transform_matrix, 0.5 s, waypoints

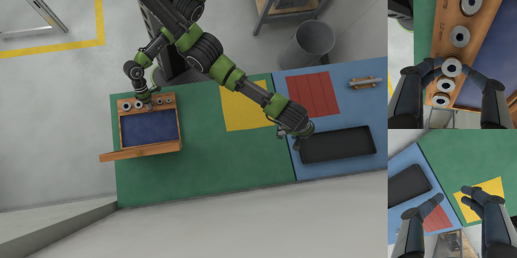R 789 50 244, 9 1 -100, -70 -71 -7, 32, tips 0 -25 146, 12 24 147, -12 24 147. L 273 -351 48, -1 1 -100, 96 -26 -1, 30, tips 0 24 145, 12 -23 146, -12 -23 146. Base. Camera 698 -356 1111, -16 11 -98, 55 83 0
right matrix: 0.712 -0.697 0.089 0.789 -0.701 -0.713 0.014 0.050 0.054 -0.072 -0.996 0.244; gripper: 0.032; thumb: 0.000 -0.025 0.146; index: 0.012 0.024 0.147; middle: -0.012 0.024 0.147
left matrix: 0.262 0.965 -0.005 0.273 0.965 -0.262 0.005 -0.351 0.004 -0.006 -1.000 0.048; gripper: 0.030; thumb: 0.000 0.024 0.145; index: 0.012 -0.023 0.146; middle: -0.012 -0.023 0.146
base: 0.000 0.000 0.000

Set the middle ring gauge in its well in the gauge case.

right matrix: 0.711 -0.697 0.090 0.789 -0.700 -0.714 0.012 0.050 0.056 -0.071 -0.996 0.244; gripper: 0.035; thumb: 0.000 -0.029 0.146; index: 0.012 0.028 0.147; middle: -0.012 0.028 0.147
left matrix: 0.263 0.965 -0.004 0.272 0.965 -0.263 0.005 -0.352 0.003 -0.005 -1.000 0.044; gripper: 0.016; thumb: 0.000 0.011 0.141; index: 0.012 -0.012 0.143; middle: -0.012 -0.012 0.143
